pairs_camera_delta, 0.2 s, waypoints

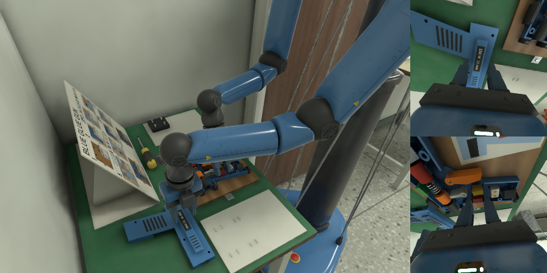R 55 106 843, 19 94 29, 89 -29 36, 27. L -58 203 696, 1 78 62, 88 -30 36, 42. Base. Camera 1432, -1 -78 -62

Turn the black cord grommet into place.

R: position x=+1 y=-16 z=-11 rotation rx=+0.0 ry=+2.9 rz=+0.4 grip=-4 | L: position x=+0 y=+0 z=+0 | base forward=+0 left=+0 turn_left=+0.0
